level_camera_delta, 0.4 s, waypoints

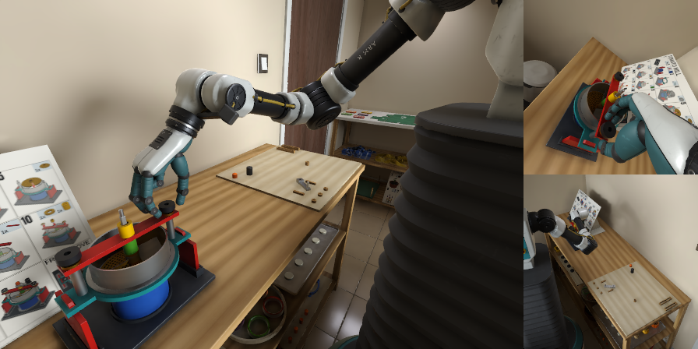R -173 248 405, 0 100 2, -68 1 -74, 35, tips 14 22 124, 24 72 125, 6 72 125, -10 40 66, -22 39 59. Base. Camera 425, 1 41 91, 100 -2 0

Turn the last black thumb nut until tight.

R499500500499416499499t500500500i500501500m500499500r500500500l500500500 B500500500
